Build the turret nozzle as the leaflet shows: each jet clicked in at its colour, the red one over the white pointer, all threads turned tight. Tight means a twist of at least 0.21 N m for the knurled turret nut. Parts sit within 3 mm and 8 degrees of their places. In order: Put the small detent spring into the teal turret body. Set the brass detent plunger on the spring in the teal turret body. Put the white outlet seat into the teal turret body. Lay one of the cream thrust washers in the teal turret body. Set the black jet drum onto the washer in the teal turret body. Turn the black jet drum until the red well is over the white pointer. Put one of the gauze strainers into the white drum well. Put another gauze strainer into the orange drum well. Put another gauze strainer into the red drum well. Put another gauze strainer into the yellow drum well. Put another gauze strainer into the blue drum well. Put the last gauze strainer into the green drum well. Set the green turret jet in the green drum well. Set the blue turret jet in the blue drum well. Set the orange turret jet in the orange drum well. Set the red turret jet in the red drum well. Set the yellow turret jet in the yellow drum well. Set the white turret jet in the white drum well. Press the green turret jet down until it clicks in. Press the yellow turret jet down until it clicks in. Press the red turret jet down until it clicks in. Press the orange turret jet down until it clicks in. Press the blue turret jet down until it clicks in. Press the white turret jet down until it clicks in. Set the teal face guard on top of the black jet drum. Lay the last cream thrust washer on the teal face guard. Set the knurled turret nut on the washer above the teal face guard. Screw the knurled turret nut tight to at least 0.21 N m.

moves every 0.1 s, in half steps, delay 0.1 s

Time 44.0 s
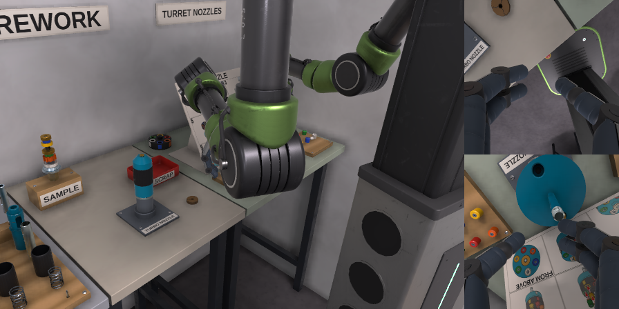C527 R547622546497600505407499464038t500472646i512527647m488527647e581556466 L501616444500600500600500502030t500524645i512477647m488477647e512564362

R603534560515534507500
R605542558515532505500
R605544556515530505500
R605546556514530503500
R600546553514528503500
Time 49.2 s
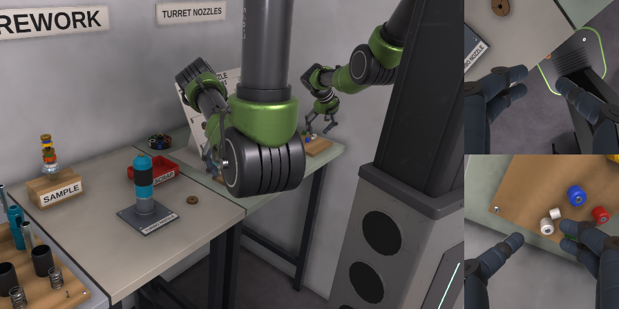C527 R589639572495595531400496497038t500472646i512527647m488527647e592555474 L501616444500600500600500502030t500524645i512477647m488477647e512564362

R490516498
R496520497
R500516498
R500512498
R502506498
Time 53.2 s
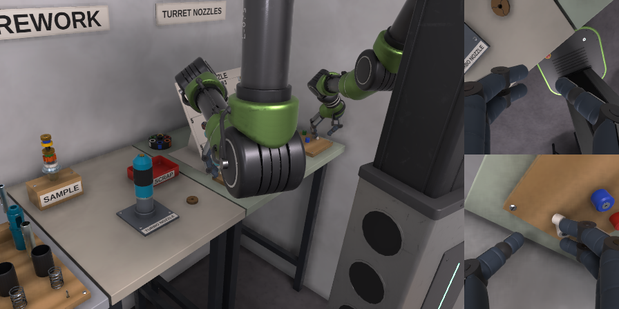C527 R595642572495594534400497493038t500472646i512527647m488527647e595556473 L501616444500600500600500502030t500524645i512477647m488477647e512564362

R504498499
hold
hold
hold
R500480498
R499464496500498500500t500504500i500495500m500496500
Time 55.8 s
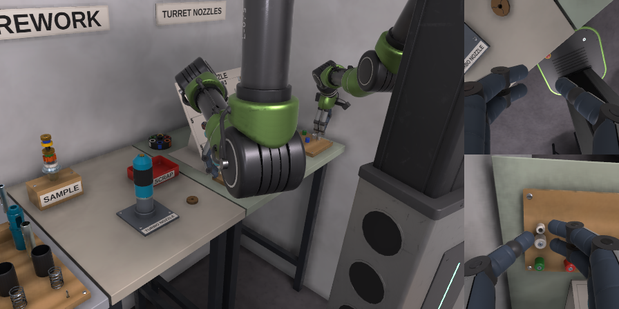C527 R593637569499600501445500416015t500483646i512515647m488516647e596556472 L501616444500600500600500502030t500524645i512477647m488477647e512564362

R500498498500498500500
hold
hold
R498510498
R498522498
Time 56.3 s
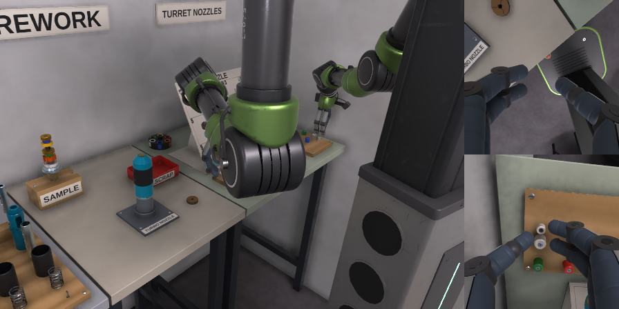C527 R593638569500600500448500415016t500483646i512516647m488516647e596556472 L501616444500600500600500502030t500524645i512477647m488477647e512564362

R498530498
R500532498
R500528498
R500520498
hold
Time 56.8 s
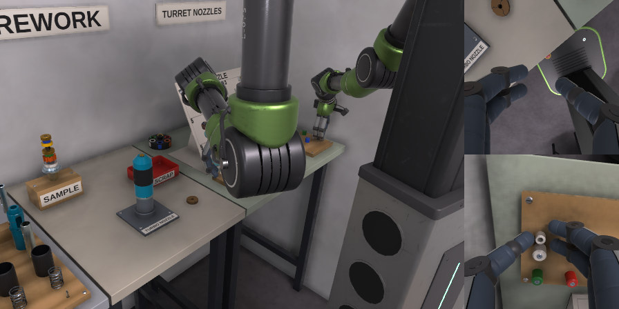C527 R593644569500600500448500415016t500483646i512516647m488516647e595555475 L501616444500600500600500502030t500524645i512477647m488477647e512564362

hold
hold
Rt500505500i500495500m500495500
hold
Rt500505500i500495500m500495500
Rt500504499i500497499m500497499
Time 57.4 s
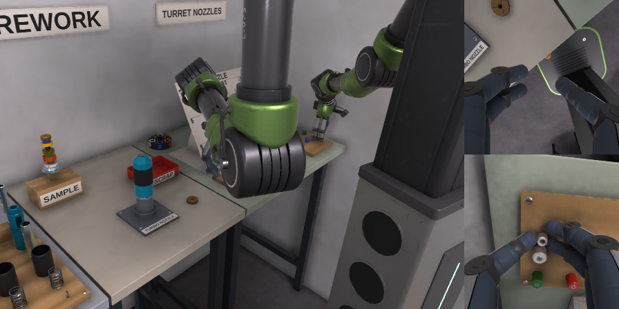C527 R593645569500600500448500415007t500487646i512511647m488512647e595555475 L501616444500600500600500502030t500524645i512477647m488477647e512564362

Ri500498499m500497499
Rt500504498i500497499m500496498
hold
Rt500503499m500496499
hold
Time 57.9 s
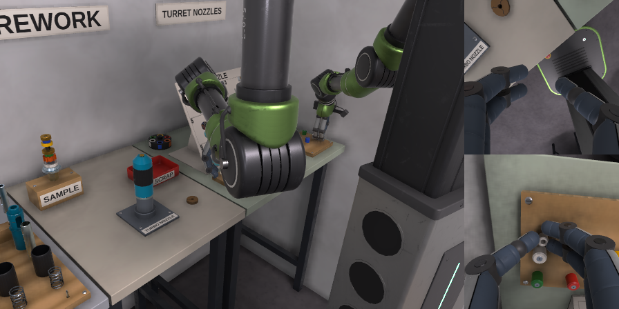C527 R593645569500600500448500415004t500489645i512508646m488512647e595555475 L501616444500600500600500502030t500524645i512477647m488477647e512564362

hold
R500484498
R497468493
R489452484
R476444467
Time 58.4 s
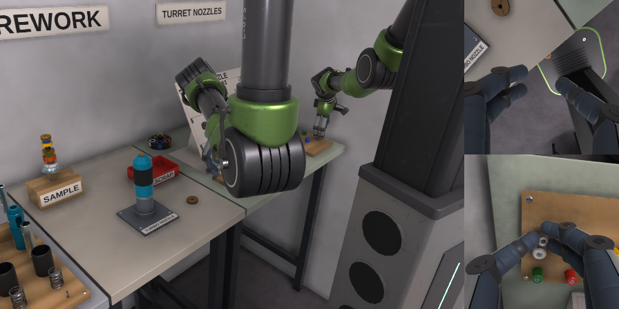C527 R592641569500600500448500415003t500489645i512508646m488512647e595556472 L501616444500600500600500502030t500524645i512477647m488477647e512564362

R457444445
R440444428
R430448416
R427450411
R423456410
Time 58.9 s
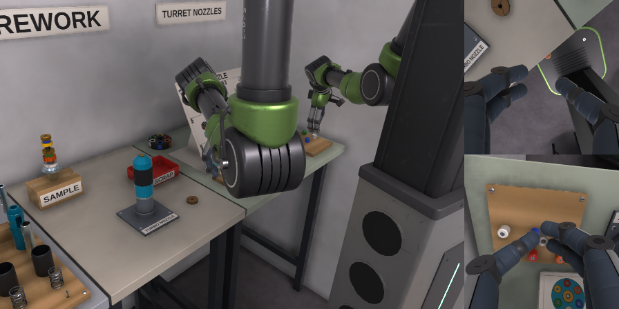C527 R580629554500600501448501415003t500489645i512508646m488512647e595562456 L501616444500600500600500502030t500524645i512477647m488477647e512564362

R421460410498498500500
R417468413m500495498
R414476417
R410490426
R412500437
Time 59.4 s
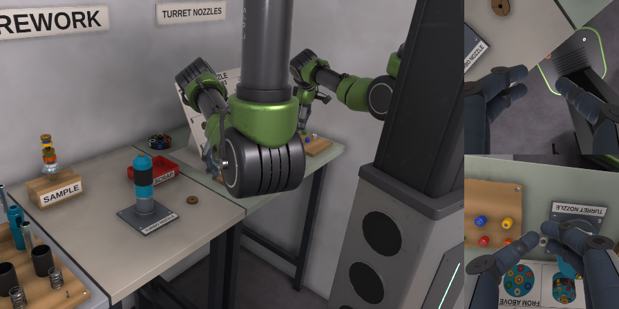C527 R562623535500600500449501414003t500489645i512508646m488512647e595564445 L501616444500600500600500502030t500524645i512477647m488477647e512564362

R425506454500502502500
R445508467
R469506482
hold
hold
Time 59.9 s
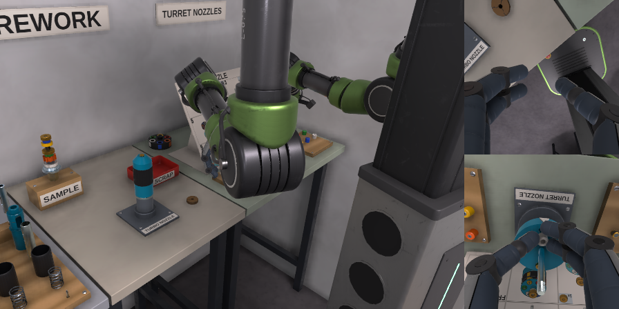C527 R551624528500600500448500415003t500489645i512508646m488512647e593564444 L501616444500600500600500502030t500524645i512477647m488477647e512564362

hold
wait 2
R502506498
R502514498
R502518498
R502516500
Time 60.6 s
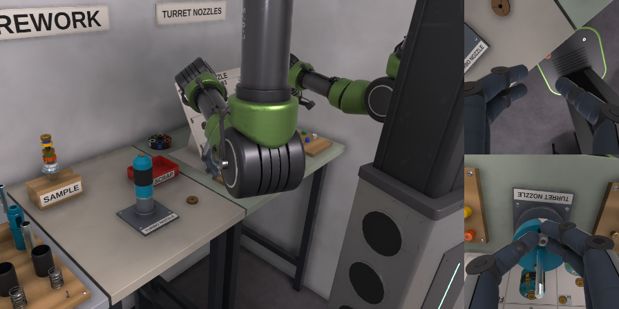C527 R551626528500600500448500415003t500489645i512508646m488512647e593564444 L501616444500600500600500502030t500524645i512477647m488477647e512564362

R502510500
Rt500501500
R500500498m500499500
Rt500499500i500501500m500501500
Rt500498500i500503500m500502500
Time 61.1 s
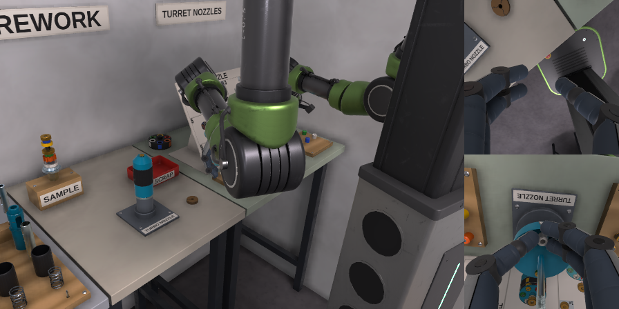C527 R551628528500600500448500415004t500488646i512508646m488512647e593564444 L501616444500600500600500502030t500524645i512477647m488477647e512564362

Rt500497500i500504500m500504500
Rt500496500i500504500m500504500
Ri500504501m500503500
Ri500504501m500501500
hold
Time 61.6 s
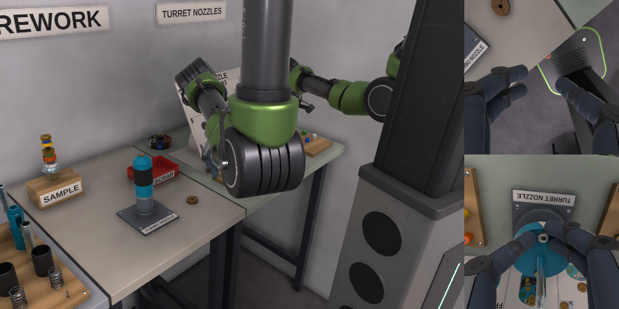C527 R551628528500600500448500415013t500484646i512513646m488516647e593564444 L501616444500600500600500502030t500524645i512477647m488477647e512564362

Ri500502500
hold
Ri500501500
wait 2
R502482498 L507500518500496500500
R506468501500498500500 L517504540500494500500
R517460507500494500500 L530512571500488500500
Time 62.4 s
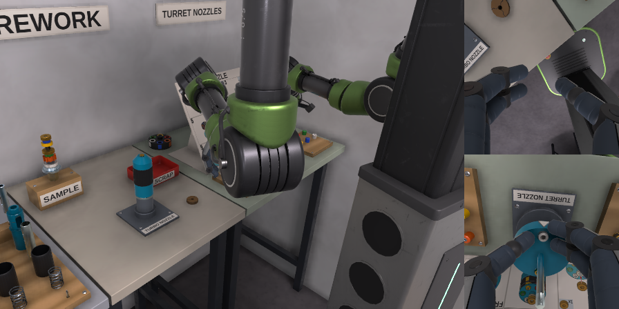C527 R551625528500600500448500414015t500484646i512515646m488516647e594564444 L502616447500600500600500504030t500524645i512477647m488477647e511564364

R533462518500488500500 L539520595500484500500
R559470535500478500500 L546524612500480500500
R580478552500470500500 L549526619502480500500
R593484566500464498500 L551528621502480500500
R598486573500462498500 L551528621502478500500
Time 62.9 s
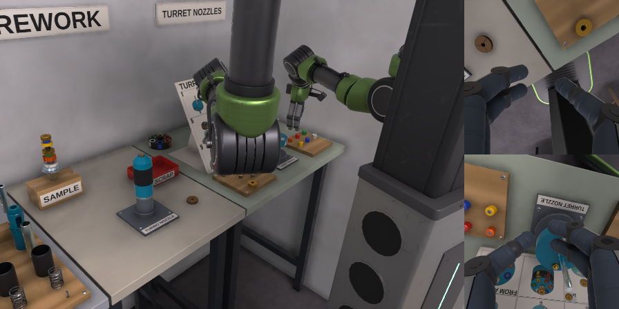C527 R563619537500600499464499407015t500484646i512515646m488516647e596564444 L511621470499600499598501518030t500524645i512477647m488477647e506565382

R594488576502462500500 L549528619502478498500
R588490571502466500500 L544526612502480498500
R571492558502472500500 L536522590502484498500
R551492542502480498500 L526514566502488500500
R528494524502488498500 L516508535
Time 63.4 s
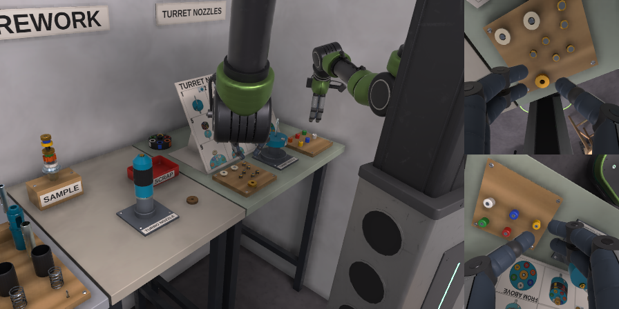C527 R581618552499600500487500401015t500484646i512515646m488516647e598563450 L520627493500600499595500531030t500524645i512477647m488477647e506561402

L505502515
hold
hold
hold
hold
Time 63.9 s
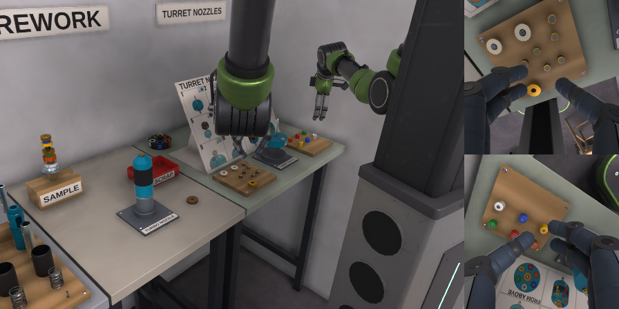C527 R582617554500600500489500401015t500484646i512515646m488516647e598563451 L520627495500600500595500532030t500524645i512477647m488477647e506560404

R500498498
L499498496
hold
hold
hold
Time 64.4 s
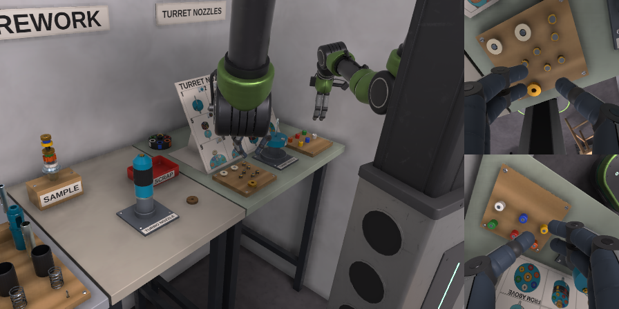C527 R582617554500600500489500401015t500484646i512515646m488516647e598563451 L520627495500600500595500532030t500524645i512477647m488477647e506561404

hold
L488502498500498500500
L474506495500496500500
L454518495500494500500
L438530495500492500500
L430538493500490500500
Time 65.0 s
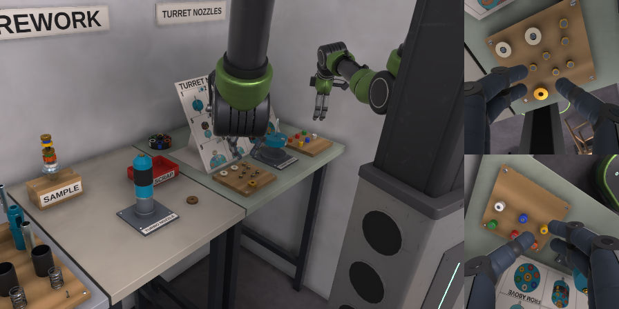C527 R582617554500600500489500401015t500484646i512515646m488516647e598563451 L514630495500600500594500535030t500524645i512477647m488477647e505561404

L428540493500490500500
L440534495500492500500
L456524496502494500500
L476514498
hold
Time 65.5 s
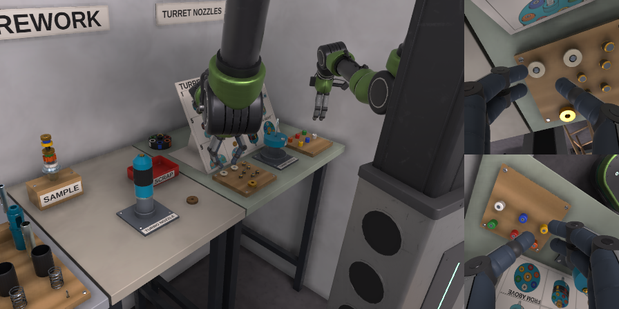C527 R582617554500600500489500401015t500484646i512515646m488516647e598563451 L502637494500600500592500540030t500524645i512477647m488477647e502560404

L496500497
hold
hold
L498510498
L498522498
L498532498
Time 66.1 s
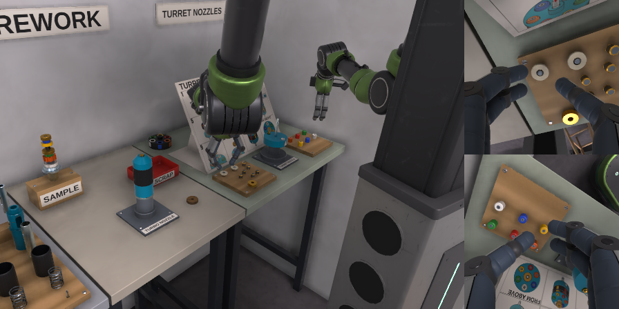C527 R582617554500600500489500401015t500484646i512515646m488516647e598563451 L501638494500600500591500540030t500524645i512477647m488477647e501560405

L498534498
L499528496
L500520498
L500510498500500500500
hold
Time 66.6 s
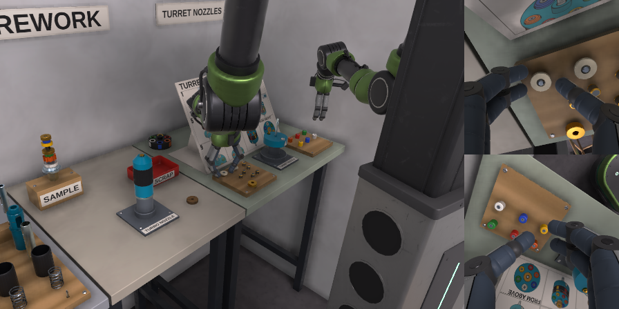C527 R582617554500600500489500401015t500484646i512515646m488516647e598563451 L501645494500600500591500540030t500524645i512477647m488477647e501559407

hold
Lt500496500i500504500m500504500
Li500505500m500505500
Lt500496500
Lt500496500i500505500m500505500
Lt500499500i500501500m500501500
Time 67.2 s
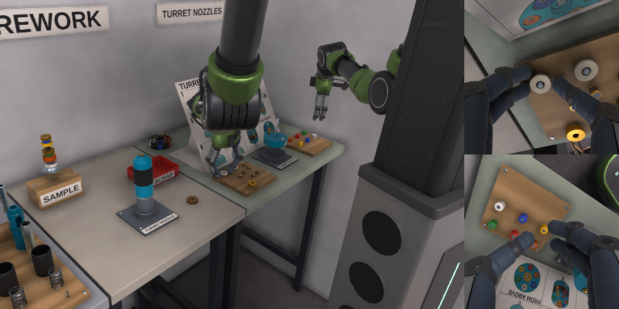C527 R582617554500600500489500401015t500484646i512515646m488516647e598563451 L501645494500600500592500540021t500520645i512481647m488481647e501559407

Lt500496499i500503499m500503499
Lt500499500i500501500m500501500
Lt500496499i500503499m500503499
hold
Lt500498499
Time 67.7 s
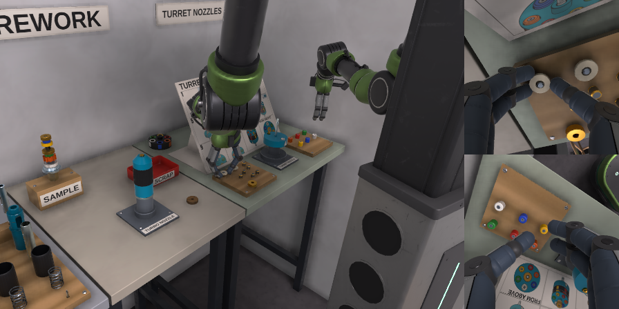C527 R582617554500600500489500401015t500484646i512515646m488516647e598563451 L501645494500600500592500540016t500517645i512484646m488483646e501559407

hold
Lt500498499m500503499
Lt500497499
hold
L500496498i500503499m500504499
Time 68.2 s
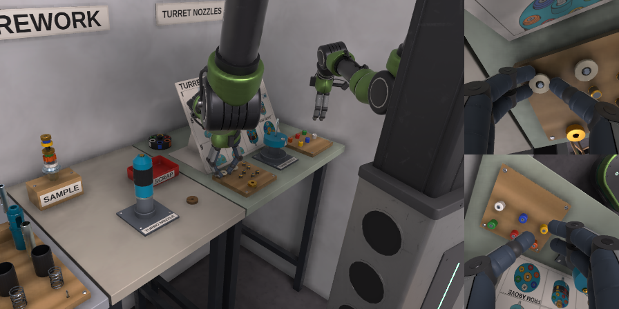C527 R582617554500600500489500401015t500484646i512515646m488516647e598563451 L501645494500600500592500540016t500517645i512485646m488484646e501559407

L500482498
L502466498t500497499
L511446506500496500500i500502500
L525434517500490500500t500496499
L546424535500482500500
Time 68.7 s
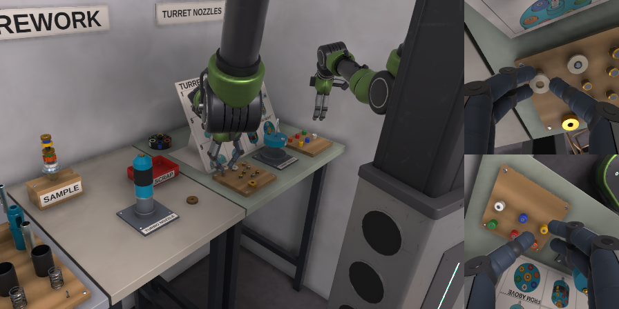C527 R582617554500600500489500401015t500484646i512515646m488516647e598563451 L503637495500600500591500542015t500517645i512485646m488484646e502560405

L566416551500476500500i500503499
L578414561500470500500m500504499
L583414566500468500500
L587418569500468498500
L589422569500466498500
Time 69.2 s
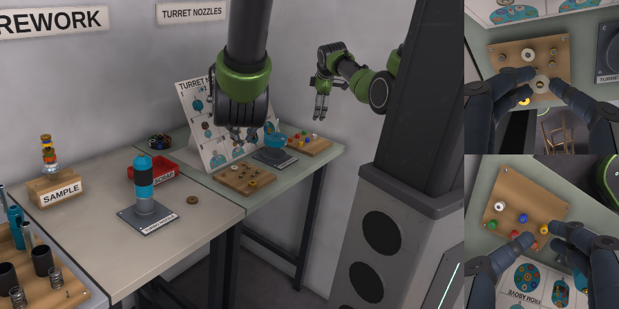C527 R582617554500600500489500401015t500484646i512515646m488516647e598563451 L519619509500600499580501561015t500516645i512485646m488484646e507558412

L592428572502466498500t500496499m500505499
L596438575502464500500i500504499
L598458575502464500500t500495499
L594476574500464500500
L578492561500470498500
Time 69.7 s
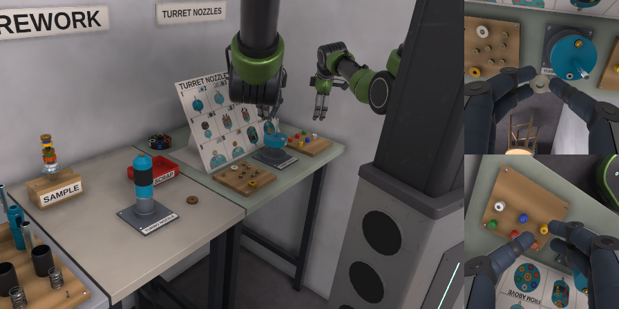C527 R582617554500600500489500401015t500484646i512515646m488516647e598563451 L537608524500600500563501578014t500516645i512486646m488485647e513552423

L557498545502478498500
L532502522502486500500
L513500507502494500500
hold
hold
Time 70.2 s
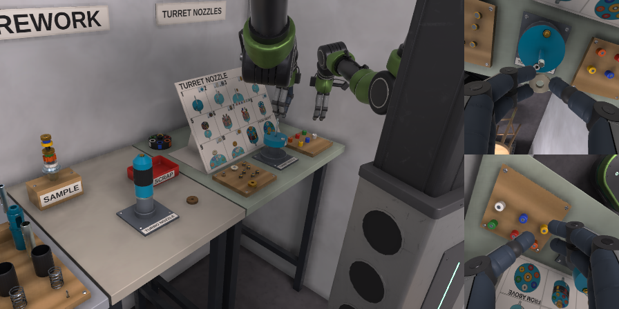C527 R582617554500600500489500401015t500484646i512515646m488516647e598563451 L547608532500600500552500586014t500516645i512485646m488485647e520544433

L498498498
L498500500
L489508506
L482516511
L480522508
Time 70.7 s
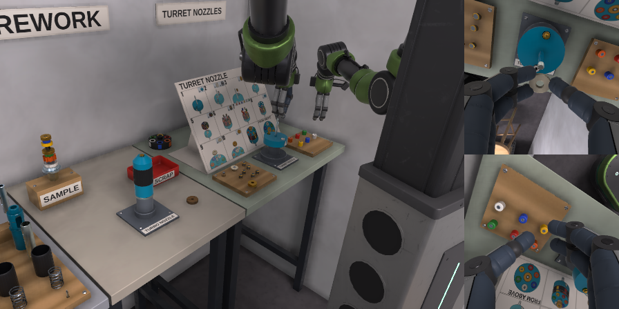C527 R582617554500600500489500401015t500484646i512515646m488516647e598563451 L546610534500600500552500586014t500516645i512485646m488485647e519544434

L487524504
L496526499
L498526498
L500534498
L498546498
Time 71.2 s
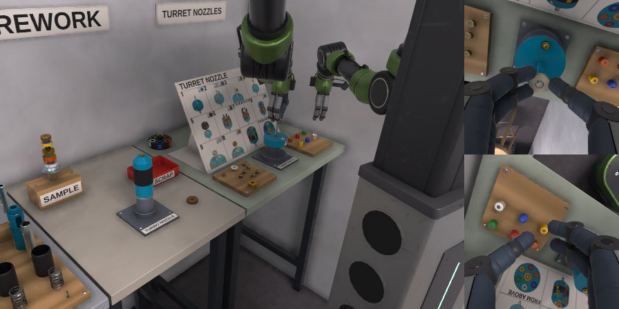C527 R582617554500600500489500401015t500484646i512515646m488516647e598563451 L544616535500600500552500585014t500516645i512485646m488485647e519542436

L498552498
L498554498
L499544496
L499528496t500496498i500503499
L499514496t500499500i500501500m500501500
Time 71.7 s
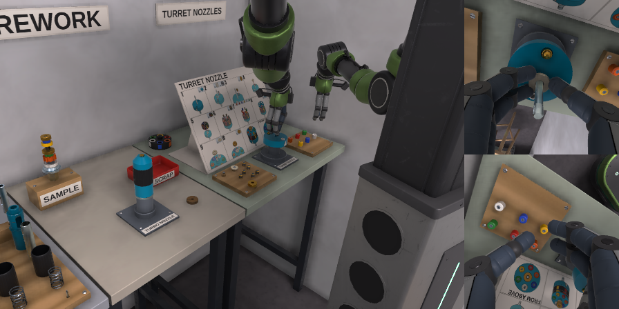C527 R582617554500600500489500401015t500484646i512515646m488516647e598563451 L544627535500600500552500585014t500516645i512485646m488485647e520538441

Lt500501500i500499500m500499500
Lt500502500i500498500m500498500
Lt500503500i500496500m500496500
Lt500504500i500495500m500496500
Lt500504500i500495500m500495500
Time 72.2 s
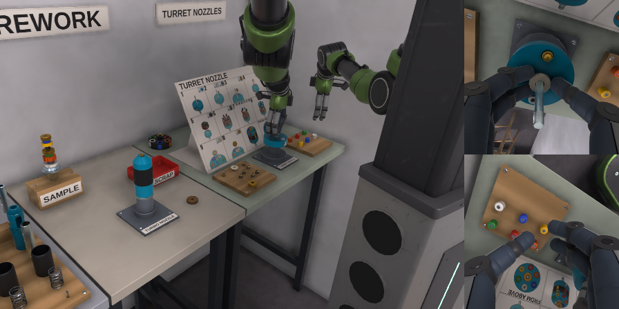C527 R582617554500600500489500401015t500484646i512515646m488516647e598563451 L544627535500600500552500585021t500520645i512482646m488481647e520537441

Lt500503500m500497500
hold
Lt500501500
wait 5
L501496496
hold
hold
hold
R505486485500506500500t500496500i500504500m500503499 L499480496
R514474470500514500500t500487500i500513500m500512499 L499460496
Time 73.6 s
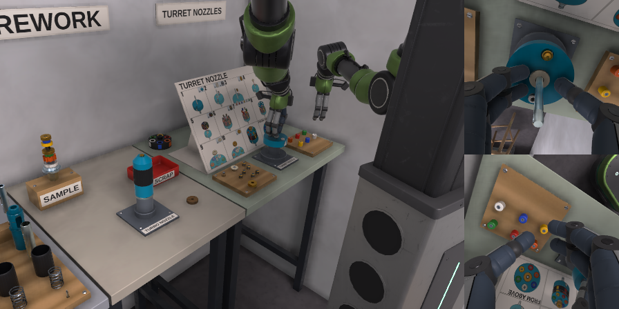C527 R583617553500600500488500401016t500483646i512516646m488517647e598563451 L544627535500600500552500585028t500523645i512478646m488478647e520538440

R526460450500524500500t500480500i500520500m500520500 L499430496
R534450435500532500500t500475500i500525500m500525500 L499410494
R541444422500538500500t500474500i500527500m500527500 L496404491
R544440417500542500500t500480500i500520500m500520500 L488410486500502500500
R546440415498542500500 L471418470498508500500
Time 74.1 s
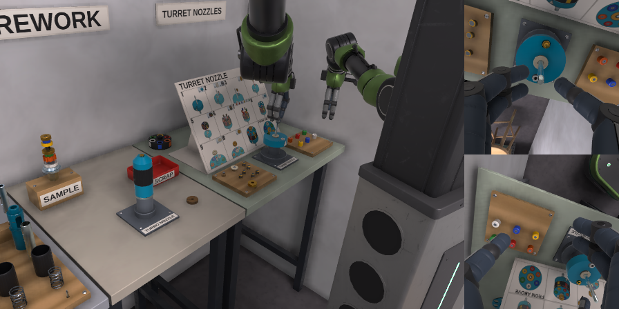C527 R590606540500600501465500406083t500449646i512549647m488549647e600565439 L544609534500600500552500585028t500523645i512478646m488478647e518544434

R546440415498544500500 L454418453500514500500
R546440415498544500500i500502500 L437420435500520500500
R544438415498544498500 L428422426500522500500
R542440416498542498500 L425422421498524500500
R539446422498538500500 L425424421498524500500
